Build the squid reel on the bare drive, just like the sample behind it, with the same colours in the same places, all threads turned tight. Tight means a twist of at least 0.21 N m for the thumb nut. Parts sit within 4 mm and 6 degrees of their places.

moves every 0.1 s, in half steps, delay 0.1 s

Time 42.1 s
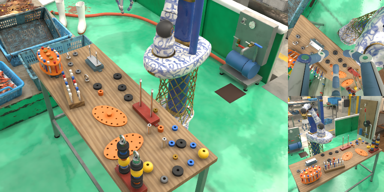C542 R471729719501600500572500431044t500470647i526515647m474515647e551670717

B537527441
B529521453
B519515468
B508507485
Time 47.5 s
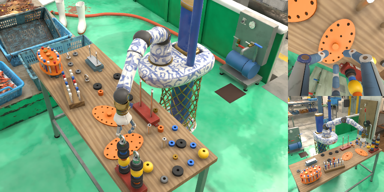C542 R475803518500600501558500418044t500470647i526515647m474515647e499707587

R499546497
R499520497
R500506500
hold
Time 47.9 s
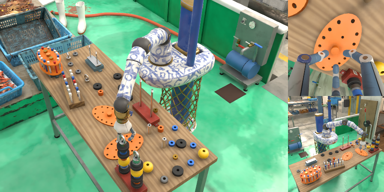C542 R475814517500600500558500418044t500470647i526515647m474515647e498714584

hold
hold
R500512504
R499524506500502500500t500502500i498499500m502499500
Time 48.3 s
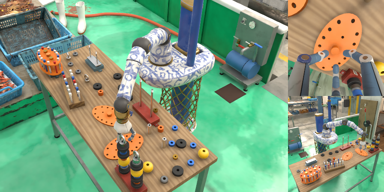C542 R475814517500600500558500418044t500470647i526515647m474515647e498714584

R499534506t500504499i495497499m505497499
R500536504t500502500i498499500m502499500
R500534504t500504499i495497498m505497498
R499526502t500499500i501501500m499501500
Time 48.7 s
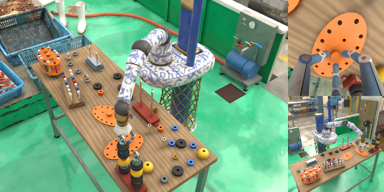C542 R475821518500600500557500418037t500473646i523513646m477513646e498717583

R500514500
R500506500t500498501
hold
Rt500502501i499499501m501499501
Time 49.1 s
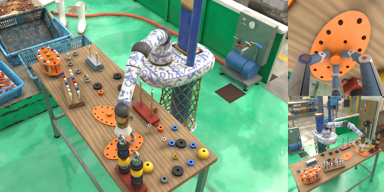C542 R475824518500600500557500418039t500472647i524514646m476514646e497719583

Rt500505500i497498501m503498501
Rt500506499i496498500m504498500
Rt500506500i495498500m505497500
Rt500505500i495497500m505497500
Rt500505500i496497500m505498500
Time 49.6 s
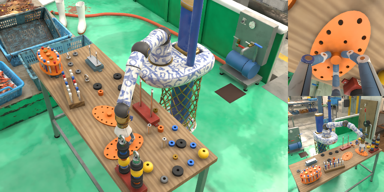C542 R475824518500600500557500418030t500478646i520512647m480512647e497719583

Rt500500499i495497500m500500499
Rt500505498i494497497m507496497
Rt500514494i484491491m517490491
Rt500517492i481489488m521488488
hold
Rt500515493m520488489
hold
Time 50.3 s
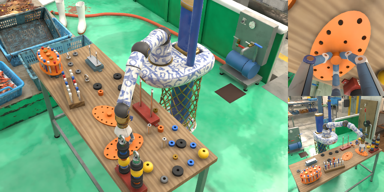C542 R475824518500600500557500418023t500481646i516510646m482510646e497719583

hold
hold
hold
R500496500
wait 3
R500480500
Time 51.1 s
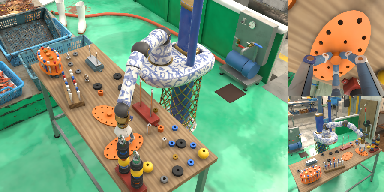C542 R475824518500600500557500418023t500481646i517509646m482510646e497719583

R500458500
R499428502
R499406502t500516492i481490488m521487488
R500392500t500518491i478488486m523486486
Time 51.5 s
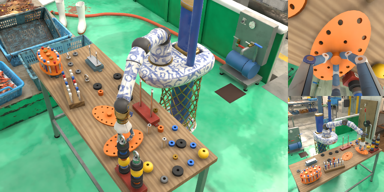C542 R474814518500600500557500418023t500481646i516509646m482510646e498714584

R500390500t500520490i476487485m525484484
R500388500t500521489i475486484m527484483e517452520
R500386500
R502386501
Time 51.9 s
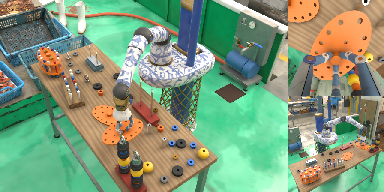C542 R475791518500600500557500418023t500481646i516510646m482510646e500702589

R500388500
R500388500
R500388500
R500388500
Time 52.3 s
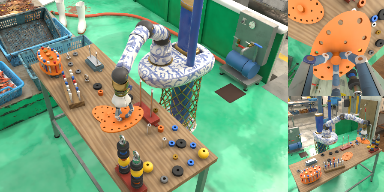C542 R475767518500600500557500418023t500481646i516509646m482510646e502694593

R497392503
R486414527500506500500
R472440555500514500500
R459474580500522500500
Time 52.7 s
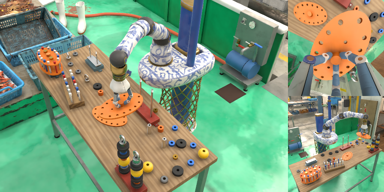C542 R473748522500600500554500416023t500481646i516509646m482510646e503691596

R453504591500526500500
R450520596503528499500
R451520599503528499500
R451520599500528500500
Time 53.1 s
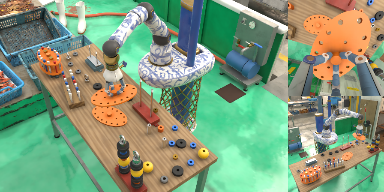C542 R463749541500600500538500407023t500481646i516509646m482510646e502678609

R451520599500528500500
R451520599502528501500
R450520598502528501500
R450518596500528500500
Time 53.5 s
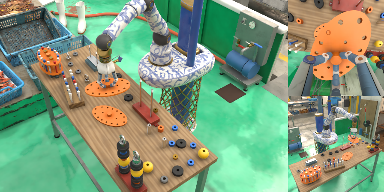C542 R453754561500600500519500402023t500481646i516509646m482510646e502671621

R450518598500528500500
R452520597502528501500
R452520597503528499500
R452520597503528499500i475487484m526483483
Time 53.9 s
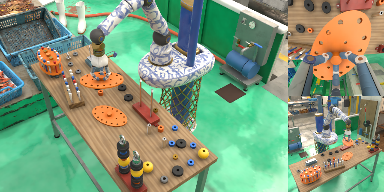C542 R443758581500600500498500400023t500481646i516509646m482510646e501667629

R450520598502528501500
R451520599500528500500e488498517
R451520599500528500500
R451520599502526501500
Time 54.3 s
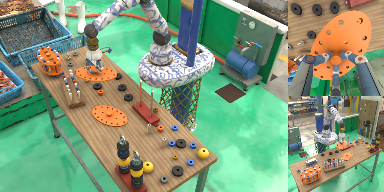C542 R433763602501600499478500403023t500481646i516510646m482510646e499667634

R451522599502526501500
R451522599502528501500
R451520599502528501500
R450520598502528501500
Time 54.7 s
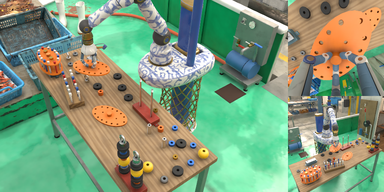C542 R423768622501600500459500409023t500481646i516510646m482510646e494668638

R450520598500528500500
R452522597500528500500
R451520599501528503500
R452520597501528503500
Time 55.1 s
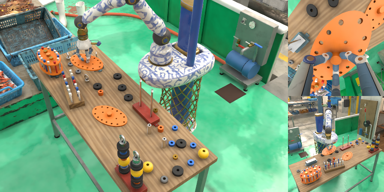C542 R413773643501600500442500419023t500481646i516510646m482510646e485672642

R454522598502528501500
R451522599500528500500
R452522597500526500500
R456522594502526501500
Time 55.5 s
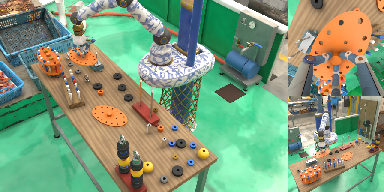C542 R403777663501600500426501432023t500481646i516510646m482510646e475678648

R459524585502524501500
R470528559501516503500e464536517
R483528534501510503500
R495518513
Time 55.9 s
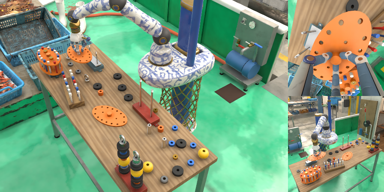C542 R396783678501600500417501444023t500481646i516510646m482510646e465687654

hold
hold
hold
hold
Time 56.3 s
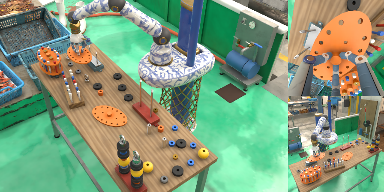C542 R395785679501600500417501445023t500481646i516510646m482510646e464688654

hold
R512500514
R525500533
R545500558500498500500
R557500574
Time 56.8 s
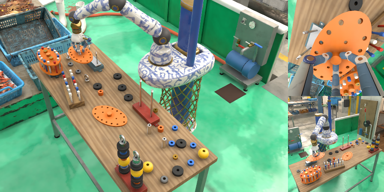C542 R397785682500600500417501445023t500481646i516510646m482510646e465687655

R565500582502498501500
R564500579502498501500
R551502563
R534504543
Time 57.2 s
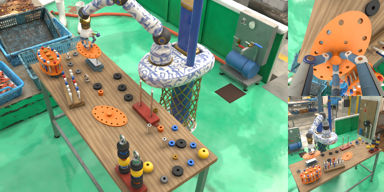C542 R410786698500600501418500443023t500481646i516510646m482510646e470682663

R517502522
hold
hold
R500498500
